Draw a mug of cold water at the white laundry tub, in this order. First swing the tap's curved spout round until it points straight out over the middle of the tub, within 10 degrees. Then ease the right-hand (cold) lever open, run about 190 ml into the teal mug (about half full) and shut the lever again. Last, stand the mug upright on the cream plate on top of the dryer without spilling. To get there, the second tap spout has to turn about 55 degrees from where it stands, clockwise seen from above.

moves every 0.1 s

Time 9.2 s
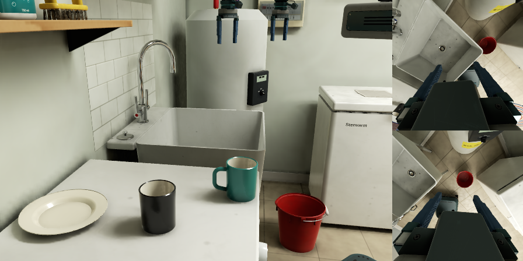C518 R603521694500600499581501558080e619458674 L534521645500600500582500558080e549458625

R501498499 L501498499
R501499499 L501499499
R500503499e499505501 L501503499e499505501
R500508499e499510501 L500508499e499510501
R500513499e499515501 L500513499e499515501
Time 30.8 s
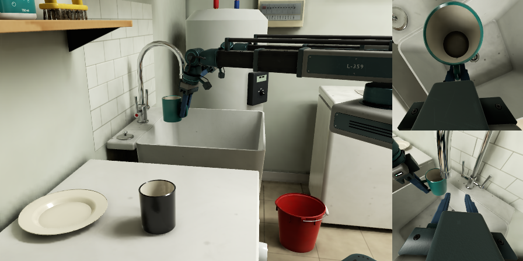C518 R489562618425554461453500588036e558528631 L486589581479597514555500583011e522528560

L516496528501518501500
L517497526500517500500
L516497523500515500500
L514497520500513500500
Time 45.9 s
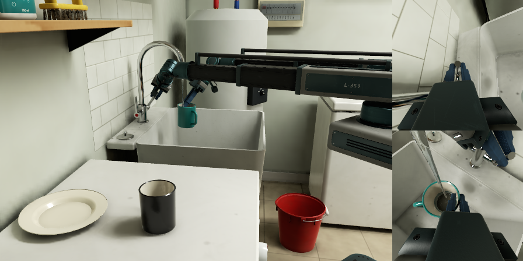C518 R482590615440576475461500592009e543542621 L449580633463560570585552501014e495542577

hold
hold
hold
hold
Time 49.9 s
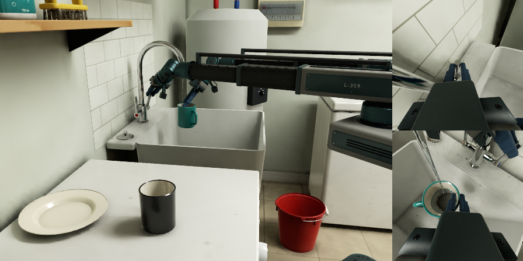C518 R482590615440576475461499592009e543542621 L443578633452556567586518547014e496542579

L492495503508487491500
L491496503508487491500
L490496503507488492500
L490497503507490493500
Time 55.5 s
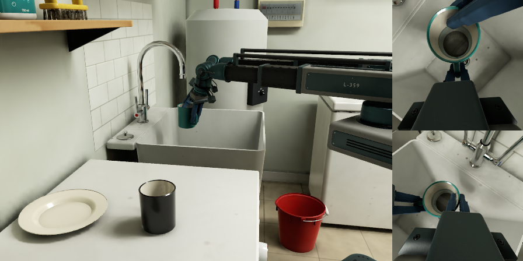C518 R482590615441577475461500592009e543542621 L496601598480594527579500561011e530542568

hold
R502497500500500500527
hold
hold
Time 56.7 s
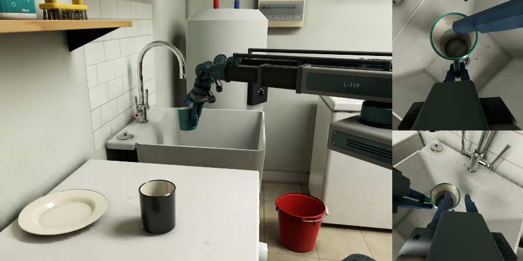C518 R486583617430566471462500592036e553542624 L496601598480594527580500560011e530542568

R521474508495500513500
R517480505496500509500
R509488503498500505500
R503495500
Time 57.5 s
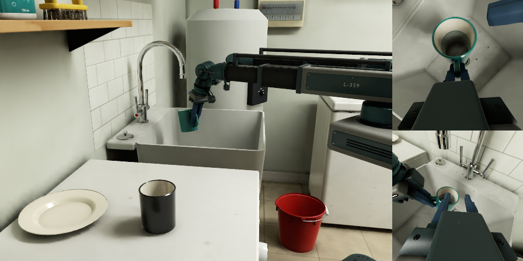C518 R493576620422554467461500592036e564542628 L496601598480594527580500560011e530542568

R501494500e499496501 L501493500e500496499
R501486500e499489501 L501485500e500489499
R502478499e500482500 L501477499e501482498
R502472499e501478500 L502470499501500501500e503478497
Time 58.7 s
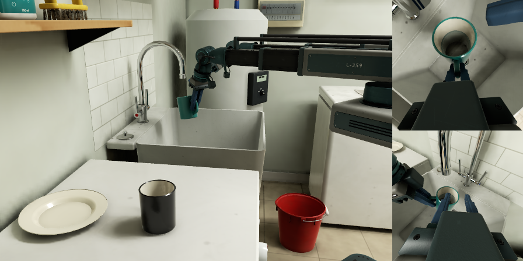C518 R493561620422554467461500592036e564527628 L496586598479594527580500560011e531527568

L499496495500498500500
L496496490500496500500
L494496485501495501500
L492496481501494501500
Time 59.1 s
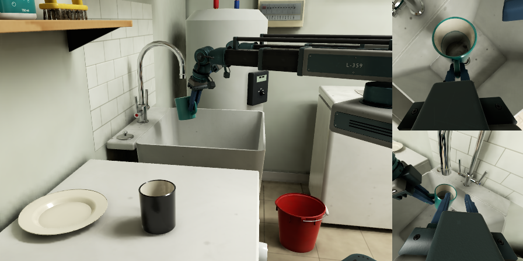C518 R493561620422554467461500592036e564527628 L494586595478594526577500564011e530527565

L490497476500491500500
L487497472500489500500
L486497467500488500500
L486496461500487501500
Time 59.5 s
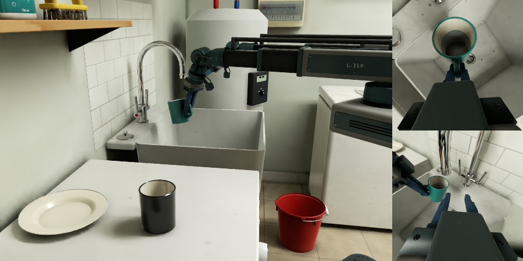C518 R493561620422554467461500592036e564527628 L488587582475594522565500576011e527527557

L486496457500485501500
L485496454500484500500
L484497454500484500500
L484497454500483500500
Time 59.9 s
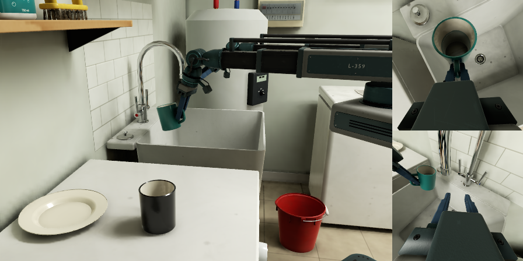C518 R493561620422554467461500592036e564527628 L482587565471594516549500587011e523527543

L485496454500483500500
L485496453500484500500
L485496453500484500500
L485496454500484500500
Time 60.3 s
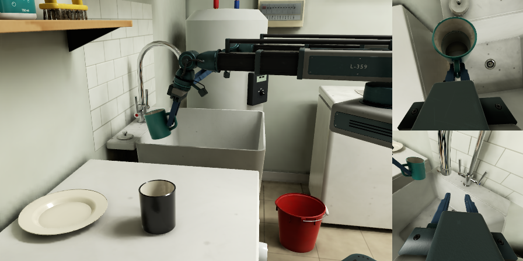C518 R493561620422554467461500592036e564527628 L474587542469595508521499598011e518527530

L485496454500485500500
L484496453500485500500
L483496454500484501500
L483496455500484501500
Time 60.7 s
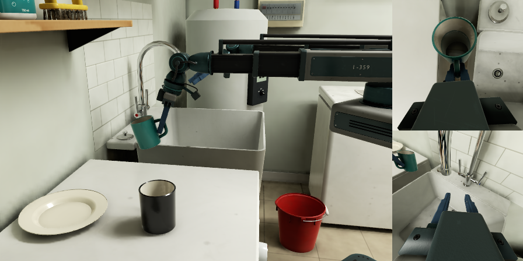C518 R493561620422554467461500592036e564527628 L467587521468595500498499600011e512527517

L483496454500484500500
L483496455500484500500
L482496456500484500500
L481496456500484500500
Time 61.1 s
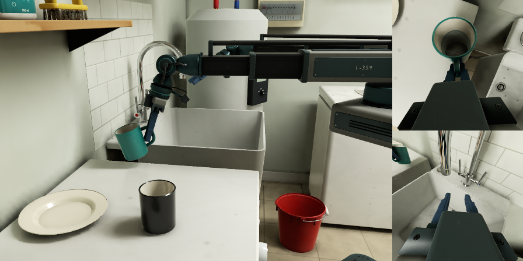C518 R493561620422554467461500592036e564527628 L458587501470595493473499596011e503527504

L480496456499484500500
L480496456499484500500
L480496456500484501500
L480496456500483501500
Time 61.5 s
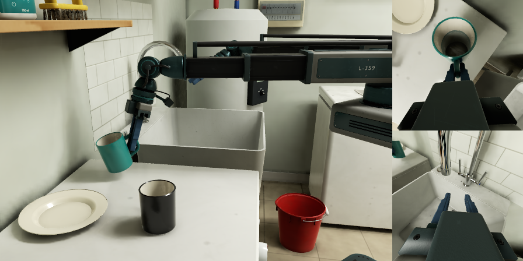C518 R493561620422554467461500592036e564527628 L449587481474595485450500587011e492527492

L480496457500483500500
L479496458500484500500
L480495457500484501500
L481495457500484501500
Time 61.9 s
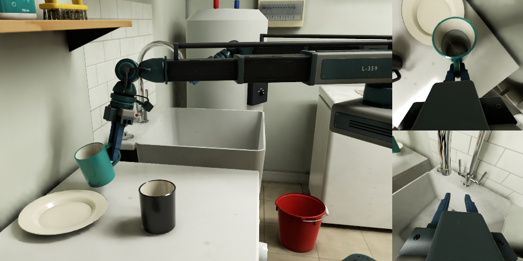C518 R493561620422554467461500592036e564527628 L441588465478596480432500573011e479527478

L483495460500485500500
L485496460499485500500
L488496466500487500500
L491495471500489500500
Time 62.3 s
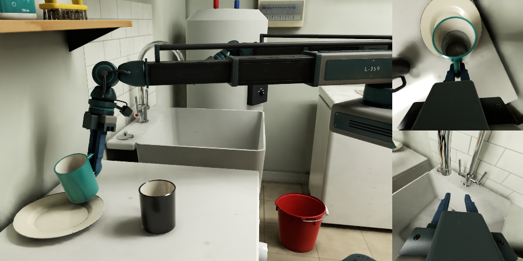C518 R493561620422554467461500592036e564527628 L434588447484596476417500555011e468527465

L493495476499491500500
L494495479499493501500
L496495485499495501500
L498495489499496501500
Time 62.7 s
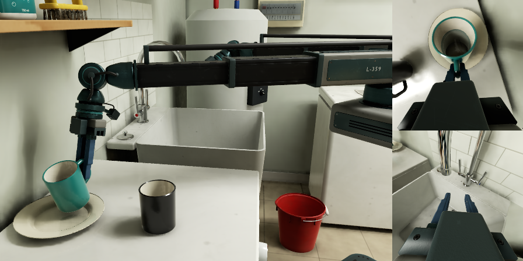C518 R493561620422554467461500592036e564527628 L430588436487596474410500543011e463527458

L500495494
hold
hold
L499495497499500500500
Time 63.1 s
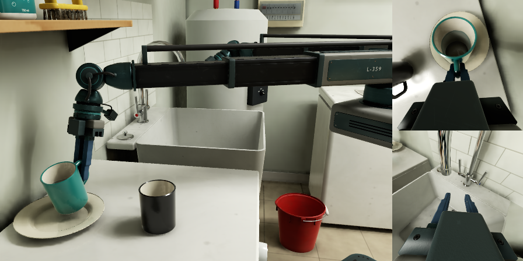C518 R493561620422554467461500592036e564527628 L430588435487596473409500542011e463527457

L496495494
L494496493
L495496494
L498495496
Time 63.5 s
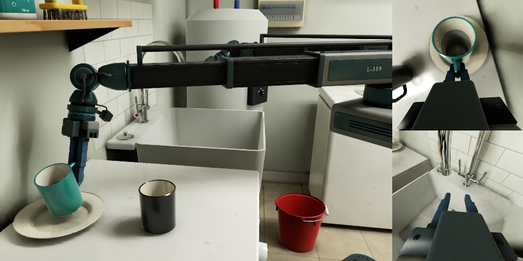C518 R493561620422554467461500592036e564527628 L427588432488596473409500542011e460527455

hold
L501495500
hold
L501496500
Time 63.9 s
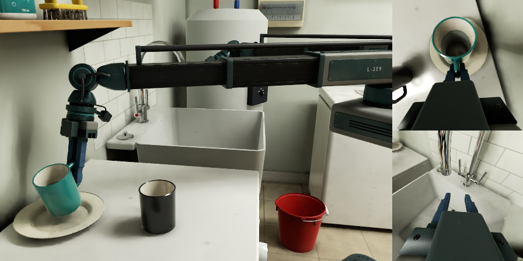C518 R493561620422554467461500592036e564527628 L427588431488595473409500542011e460527455

R502503500e499505500 L502501500e499505500
R502511500e499514500 L502509500e499514500
R501519500e498519499 L501517500e498519499
R501522500e498522499 L501520500e498522499
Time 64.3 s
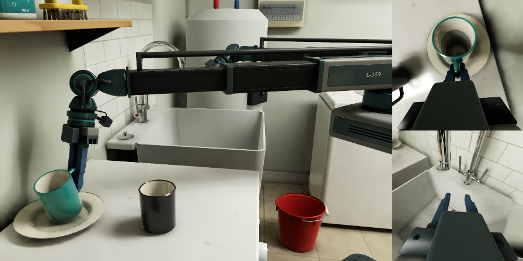C518 R493566620422554467461500592036e564532628 L427593432488596473409500542011e459532455

R501520499e499522499 L501519500e499522500
R501514499e500517500 L501514500e498517498
R501506499e500508500 L501506499e497508496
hold
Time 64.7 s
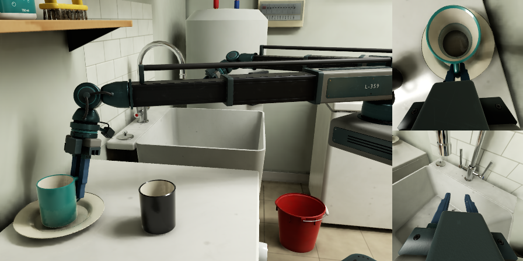C518 R493573620422553467461500592036e564539628 L427599432487595471409500542011e460539456

hold
L500498500499500500500
hold
R501498500
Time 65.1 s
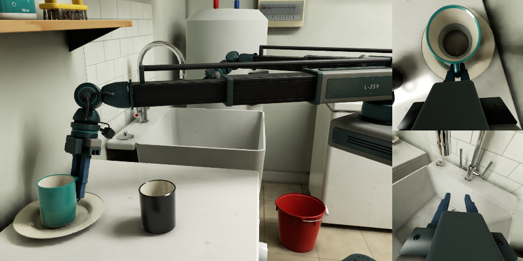C518 R493573620422554467461500592036e564539628 L427599432487594470409501542011e460539457

hold
L501497500499500501500
hold
hold
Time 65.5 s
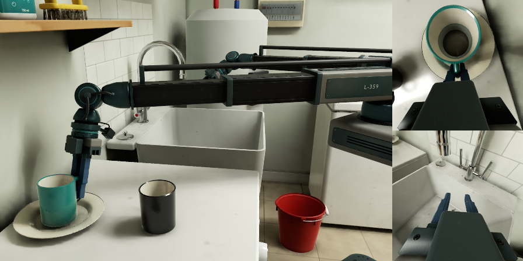C518 R493573620422554467461500592036e564539628 L427599432487594469409501542011e460539457

hold
L501496500
hold
hold
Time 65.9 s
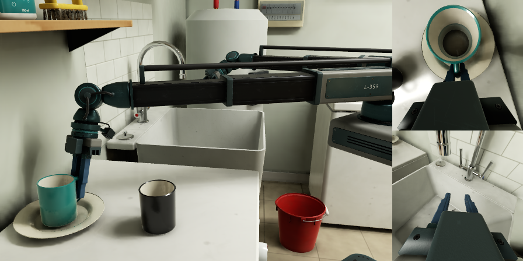C518 R493573620422554467461500592036e564539628 L427599432487594470409501542011e460539457

hold
hold
L501497500500500500529
hold
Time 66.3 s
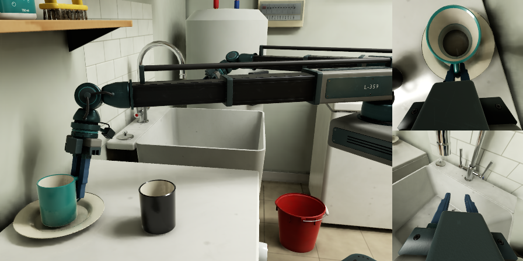C518 R493573620422554467461500592036e564539628 L427599432487594470409501542011e460539457

hold
hold
hold
hold
